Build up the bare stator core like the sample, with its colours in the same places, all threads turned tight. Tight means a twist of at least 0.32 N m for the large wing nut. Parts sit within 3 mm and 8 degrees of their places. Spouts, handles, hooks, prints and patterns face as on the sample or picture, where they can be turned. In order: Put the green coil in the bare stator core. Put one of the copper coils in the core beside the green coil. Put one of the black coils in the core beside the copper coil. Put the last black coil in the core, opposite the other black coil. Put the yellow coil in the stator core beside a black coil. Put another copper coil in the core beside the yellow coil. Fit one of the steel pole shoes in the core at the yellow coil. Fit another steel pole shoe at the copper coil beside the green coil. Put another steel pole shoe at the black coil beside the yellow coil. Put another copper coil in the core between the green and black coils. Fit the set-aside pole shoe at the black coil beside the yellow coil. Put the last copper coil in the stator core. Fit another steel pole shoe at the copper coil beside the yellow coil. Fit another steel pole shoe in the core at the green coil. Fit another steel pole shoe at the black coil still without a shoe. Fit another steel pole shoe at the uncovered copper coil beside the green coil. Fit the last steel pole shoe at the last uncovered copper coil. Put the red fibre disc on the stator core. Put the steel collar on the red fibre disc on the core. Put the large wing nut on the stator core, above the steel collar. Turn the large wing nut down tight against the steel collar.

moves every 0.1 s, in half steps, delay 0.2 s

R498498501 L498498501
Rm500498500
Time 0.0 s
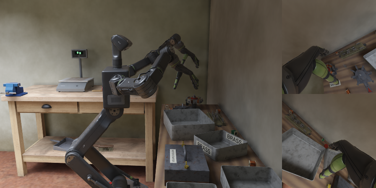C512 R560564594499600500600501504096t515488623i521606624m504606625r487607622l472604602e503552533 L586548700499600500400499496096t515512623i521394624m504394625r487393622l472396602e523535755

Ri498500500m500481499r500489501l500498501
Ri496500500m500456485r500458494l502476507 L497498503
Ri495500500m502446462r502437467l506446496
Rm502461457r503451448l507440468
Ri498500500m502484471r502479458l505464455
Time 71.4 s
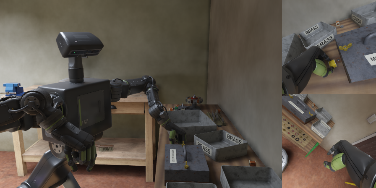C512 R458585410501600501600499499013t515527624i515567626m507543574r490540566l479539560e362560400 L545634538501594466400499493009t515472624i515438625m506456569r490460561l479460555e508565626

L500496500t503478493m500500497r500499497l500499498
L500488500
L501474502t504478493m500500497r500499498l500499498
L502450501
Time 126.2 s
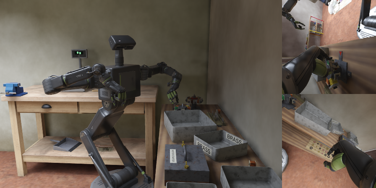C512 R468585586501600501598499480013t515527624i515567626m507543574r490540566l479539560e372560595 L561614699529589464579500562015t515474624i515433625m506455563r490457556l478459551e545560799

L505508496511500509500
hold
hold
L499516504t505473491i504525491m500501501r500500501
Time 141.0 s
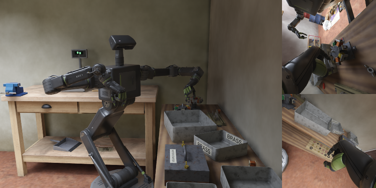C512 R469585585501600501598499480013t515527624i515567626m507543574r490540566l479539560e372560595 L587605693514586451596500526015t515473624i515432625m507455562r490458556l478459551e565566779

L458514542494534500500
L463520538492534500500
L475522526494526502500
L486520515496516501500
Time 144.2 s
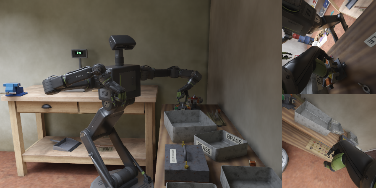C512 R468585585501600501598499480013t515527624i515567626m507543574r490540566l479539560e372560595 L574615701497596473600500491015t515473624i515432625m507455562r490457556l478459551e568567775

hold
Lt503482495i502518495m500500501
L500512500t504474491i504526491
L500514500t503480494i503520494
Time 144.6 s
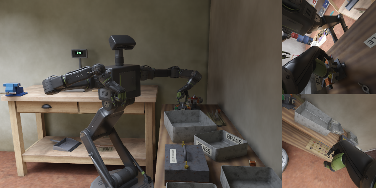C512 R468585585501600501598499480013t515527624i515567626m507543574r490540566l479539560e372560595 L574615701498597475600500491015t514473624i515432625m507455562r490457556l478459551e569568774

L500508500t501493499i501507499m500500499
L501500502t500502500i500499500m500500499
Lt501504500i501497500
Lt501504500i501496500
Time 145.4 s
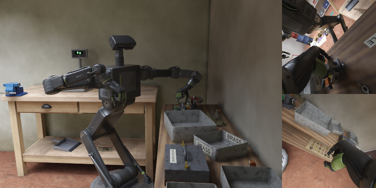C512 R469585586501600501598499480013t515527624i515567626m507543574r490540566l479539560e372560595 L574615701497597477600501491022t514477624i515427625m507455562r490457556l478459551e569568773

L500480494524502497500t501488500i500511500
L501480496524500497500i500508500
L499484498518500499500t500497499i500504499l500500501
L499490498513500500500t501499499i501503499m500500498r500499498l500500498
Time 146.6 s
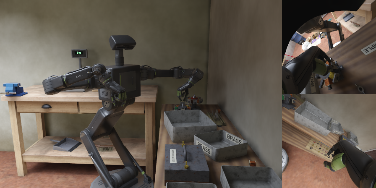C512 R469585585501600501598499480013t515527624i515567626m507543574r490540566l479539560e372560595 L574609700499600501600501490000t515465624i516443624m506457574r490460566l479461559e574567762

Lt500501501i500499501m500500497r500500497l501500497
L499500502t500506502i499493502m500500501r500500501l500500501
Lr500500502l500500502
hold
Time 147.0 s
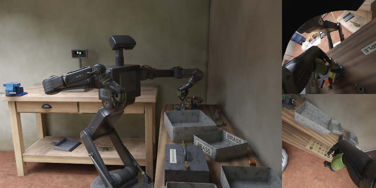C512 R469585585501600501598499480013t515527624i515567626m507543574r490540566l479539560e372560595 L574609700499600501600501490000t515460623i517447624m506457571r490460563l479461557e574567762

Lm500500501r500500501
hold
L500500500
L503504497
L502508499
L497512505
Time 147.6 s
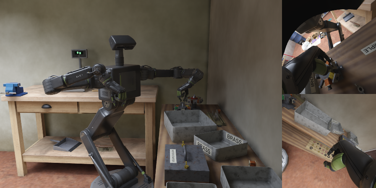C512 R469585585501600501598499480013t515527624i515567626m507543574r490540566l479539560e372560595 L574610701499600501600501490002t515466624i516441625m506456574r490460566l479461559e574567762

L496516507
L499522504
L501530502t499500500
L504534501
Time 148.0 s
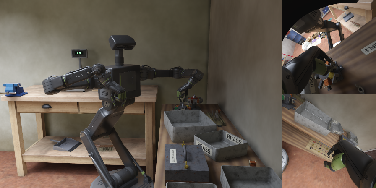C512 R468585585501600501598499480013t515527624i515567626m507543574r490540566l479539560e372560595 L574611701499600500600501490001t516465624i516442625m506456574r490460566l479461559e574568763

L506540500i500498501
L510542497
L511534495501500498500t497501501i500506500
Li501513499
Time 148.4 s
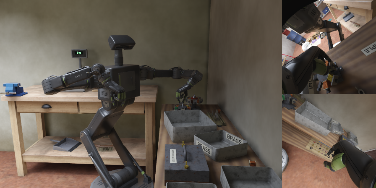C512 R467585586502600501598498480013t515527624i515567626m507543574r490540566l479539560e372560595 L573612701499600500599501490003t517465624i516438625m506456574r490460566l479461559e574569763

Lt498503501i501517497
Li501519496
L509520495i501521495
L511520495500498500500t498503500i502523494
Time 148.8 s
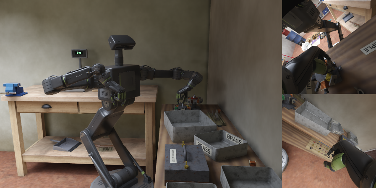C512 R468585586502600501598499480013t515527624i515567626m507543574r490540566l479539560e372560594 L573615702498600501599502489006t515464624i515428628m506456574r490460566l479461559e574569763

L511518495499496504500i503524493
L512514492502492512500i504526492
L512510492502488520500t499502501i504527492
L510508493502488522500t499501501i504528491
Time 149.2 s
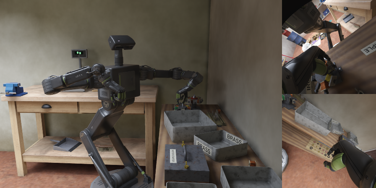C512 R468585586502600501598498480013t515527624i515567626m507543574r490540566l479539560e372560594 L573615702495600501599505489008t515466624i514430628m506456574r490460566l479461559e574570762

L508506493501492516500i504528491
L508508493501494510500i504527490
L508508493499496504500t500498500i505526490
Li505525489
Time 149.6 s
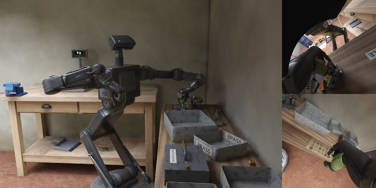C512 R468585586502600501598499480013t515527624i515567626m507543574r490540566l479539560e372560594 L573614702481598503598519495007t514468625i515437627m506456574r490460566l479461559e574571760

Lt500496499i504525489
Lt498497499i496504498
L498504501t499504499i497481506
L494502502i496477507
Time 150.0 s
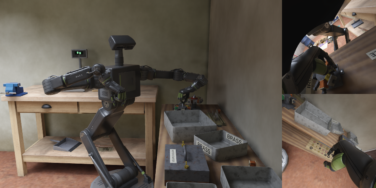C512 R468585585501600501598499480013t515527624i515567626m507543574r490540566l479539560e372560595 L574615700479598502598521497000t515467625i520458618m506456574r490460566l479461559e575572760

L492502502t501504500i496475506
L492502502i496480504
L494498502500498500500i498488501
L498498499500496500500i500501500
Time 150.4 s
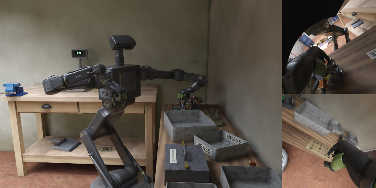C512 R469585585501600501598499480013t515527624i515567626m507543574r490540566l479539560e372560595 L573616701479598502598521497009t514471624i516437625m506456574r490460566l479461559e574572760

L499500498500496500500i500505500
Li501505500
hold
hold
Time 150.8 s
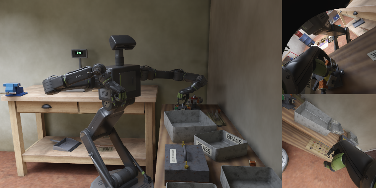C512 R469585585501600501598499480013t515527624i515567626m507543574r490540566l479539560e372560595 L573616700479598502598521499013t515472625i515432626m506456574r490460566l479461559e574572761

L498486501e501488502
L496476501500498500500t499499500
L496476501498490499500
L496484501495482497500
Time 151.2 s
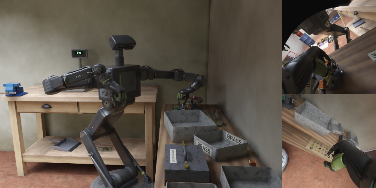C512 R469585585501600501598499480013t515527624i515567626m507543574r490540566l479539560e372560595 L573615700479598502598521499012t515472625i515434626m506457574r490460566l479461559e574571761

L495490504493472496500
L495494506492466494500
L495496506492464494500
L495496504492464494500t500495500i500506500
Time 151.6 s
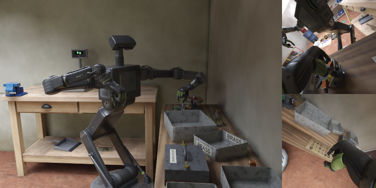C512 R469585585501600501598499480013t515527624i515567626m507543574r490540566l479539560e372560595 L572611700481598496597519512011t515471625i515434626m506457574r490460566l479461559e572569767

L495496504494464493500t500495499i500506499m500500499
L494496502493464492500t500496500i500504500m500500501
L494498502493464492500t501496499i501504499m500500499
L493498504495464491500t500501500i500501500m500500501
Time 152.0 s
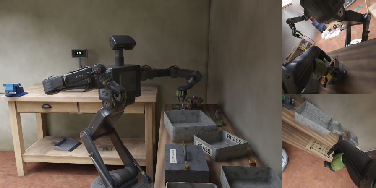C512 R469585586501600501598499480013t515527624i515567626m507543574r490540566l479539560e372560595 L571611701489598487592516537005t515468624i516438626m506456574r490460566l479461559e566567778

L494498502495464491500t500501500
L494498502495464491500
L494498502497464490500i500499500
L494500502497464490500
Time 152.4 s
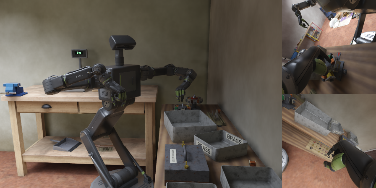C512 R468585586501600501598499480013t515527624i515567626m507543574r490540566l479539560e372560595 L571610701499598482581512558002t515466624i516441625m506457574r490460566l479461559e559563788

L494500500497464490500
L494500500499464490500
L494500500500464492500m500500499
L494502500500464492500
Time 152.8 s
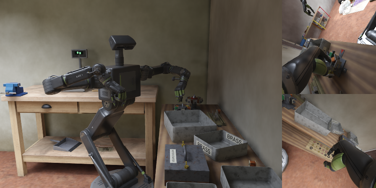C512 R468585586501600501598499480013t515527624i515567626m507543574r490540566l479539560e372560595 L570611701511598481563508577004t515467624i516440625m506456575r490460566l479461559e551560795

L496502499501464489500
L496502499503464489500
L495504497503466491500e490500509
L495504497502468493500
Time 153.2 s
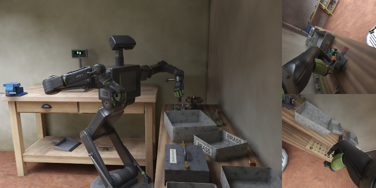C512 R468585586501600501598499480013t515527624i515567626m507543574r490540566l479539560e372560595 L569611701525596487536504593004t515467624i516440625m506456574r490460566l479461559e545557799

L498504499503474495500
L499506498501482496500
hold
L502500499500498500500
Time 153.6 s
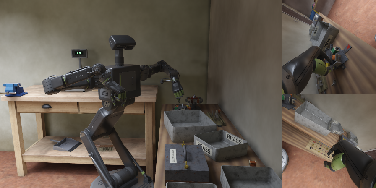C512 R468585586501600501598499480013t515527624i515567626m507543574r490540566l479539560e372560595 L568612701532595496514500599004t515467624i516440625m506456574r490460566l479461559e543557800

hold
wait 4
L501498498
hold
hold
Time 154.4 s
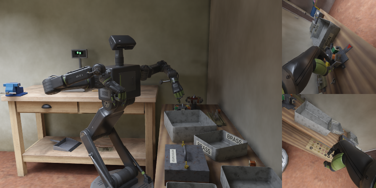C512 R468585586501600501598499480013t515527624i515567626m507543574r490540566l479539560e372560595 L568612701533594497510500599004t515467624i516440625m506456574r490460566l479461559e544557800

hold
L501508502
L501516502
L501518502502498499500
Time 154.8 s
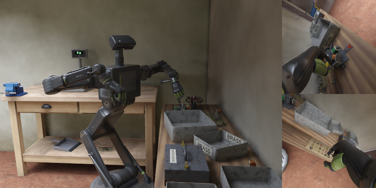C512 R468585586501600501598499480013t515527624i515567626m507543574r490540566l479539560e372560595 L569612701533594497510500599004t515467624i516440625m506456574r490460566l479461559e544557800

L499520502
L500518500
L500512500
L500506500
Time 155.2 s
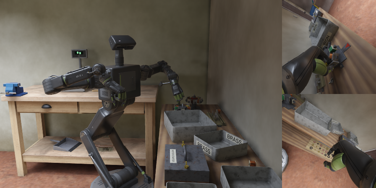C512 R468585586501600501598499480013t515527624i515567626m507543574r490540566l479539560e372560595 L568617702534594498509499600004t515467624i516440625m506456574r490460566l479461559e544557799

hold
hold
Lt500496500i500504500
hold
Lt500496500i500504500
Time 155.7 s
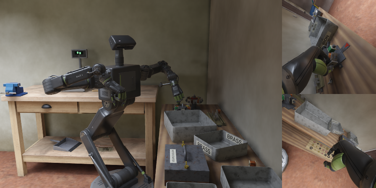C512 R468585586501600501598499480013t515527624i515567626m507543574r490540566l479539560e372560595 L568618702534594498509499600003t515467624i516440625m506456574r490460566l479461559e545557799

Lt500496500i501504500
Lt500496500i501505500
Lt500500499i500501500
Lt501494498i501507497m500500499r500500499
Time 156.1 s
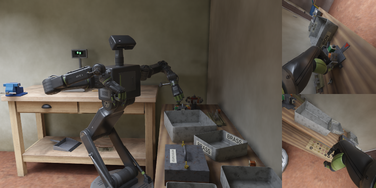C512 R468585586501600501598499480013t515527624i515567626m507543574r490540566l479539560e372560595 L568618701534594498509499600000t515463624i516444626m506456574r490460566l479461559e545557799

L502500499t501487495i502513494m500500497r500500497l501500497
Lt502483494i503516493
Lm500500497r500500497
Lm500500497r500500497l500500498
